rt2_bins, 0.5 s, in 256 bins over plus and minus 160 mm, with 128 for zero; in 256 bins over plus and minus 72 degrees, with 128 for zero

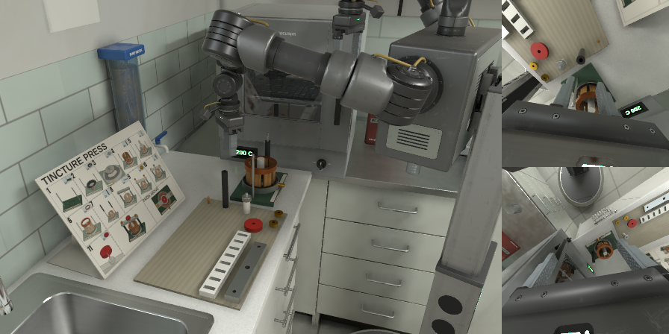R 316 -21 1386, 0 0 -100, 0 100 0, 110. L 569 202 1114, 0 0 -100, 88 -47 0, 40. Base. Camera -175 1094 1650, 53 -71 -46, -80 -60 0

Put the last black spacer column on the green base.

0 128 128 128 128 128 128 0 127 147 93 128 128 128 162 128 128 128
